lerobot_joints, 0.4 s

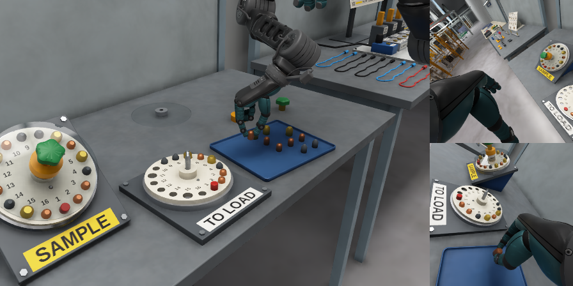R joints -1 25 -53 111 -23 -95 96, 342 -140 86, 0 -1 -100, 74 -68 0, 4, tips 15 32 124, 16 58 126, 6 44 68, -10 41 59. L joints 27 -7 -20 122 -11 -115 15, 499 94 436, 0 0 -100, -100 0 0, 96, tips 15 12 123, 21 -106 124, 4 -106 125, -13 -107 122. Torso joints 562. Base. Camera 1038 378 507, -65 -60 -47, -68 73 1
{"right_j1.pos": -1.5, "right_j2.pos": 25.2, "right_j3.pos": -52.5, "right_j4.pos": 111.3, "right_j5.pos": -23.0, "right_j6.pos": -95.2, "right_j7.pos": 96.2, "right_grip.pos": 4, "right_thumb_x.pos": 14.5, "right_thumb_y.pos": 32.2, "right_thumb_z.pos": 123.8, "right_index_x.pos": 16.4, "right_index_y.pos": 57.6, "right_index_z.pos": 125.6, "right_middle_x.pos": 6.2, "right_middle_y.pos": 43.9, "right_middle_z.pos": 67.5, "right_ring_x.pos": -10.1, "right_ring_y.pos": 40.8, "right_ring_z.pos": 59.0, "left_j1.pos": 27.1, "left_j2.pos": -7.0, "left_j3.pos": -20.4, "left_j4.pos": 122.2, "left_j5.pos": -10.9, "left_j6.pos": -114.8, "left_j7.pos": 14.6, "left_grip.pos": 100, "left_thumb_x.pos": 15.1, "left_thumb_y.pos": 12.0, "left_thumb_z.pos": 123.1, "left_index_x.pos": 21.1, "left_index_y.pos": -105.7, "left_index_z.pos": 124.2, "left_middle_x.pos": 4.0, "left_middle_y.pos": -106.2, "left_middle_z.pos": 125.3, "left_ring_x.pos": -12.5, "left_ring_y.pos": -106.9, "left_ring_z.pos": 121.5, "t1.pos": 561.6, "forward.pos": 0.0, "left.pos": 0.0, "turn_left.pos": 0.0}

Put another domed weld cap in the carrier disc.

{"right_j1.pos": 7.8, "right_j2.pos": 26.5, "right_j3.pos": -46.5, "right_j4.pos": 103.2, "right_j5.pos": -13.2, "right_j6.pos": -87.1, "right_j7.pos": 87.6, "right_grip.pos": 0, "right_thumb_x.pos": 15.9, "right_thumb_y.pos": 43.5, "right_thumb_z.pos": 120.8, "right_index_x.pos": 18.0, "right_index_y.pos": 46.3, "right_index_z.pos": 121.6, "right_middle_x.pos": 6.2, "right_middle_y.pos": 43.9, "right_middle_z.pos": 63.6, "right_ring_x.pos": -10.1, "right_ring_y.pos": 41.5, "right_ring_z.pos": 56.6, "left_j1.pos": 27.1, "left_j2.pos": -7.0, "left_j3.pos": -20.4, "left_j4.pos": 122.2, "left_j5.pos": -10.9, "left_j6.pos": -114.9, "left_j7.pos": 14.6, "left_grip.pos": 100, "left_thumb_x.pos": 15.1, "left_thumb_y.pos": 12.0, "left_thumb_z.pos": 123.1, "left_index_x.pos": 21.1, "left_index_y.pos": -105.7, "left_index_z.pos": 124.2, "left_middle_x.pos": 4.0, "left_middle_y.pos": -106.2, "left_middle_z.pos": 125.3, "left_ring_x.pos": -12.5, "left_ring_y.pos": -106.9, "left_ring_z.pos": 121.5, "t1.pos": 561.4, "forward.pos": -0.1, "left.pos": 0.0, "turn_left.pos": 0.0}
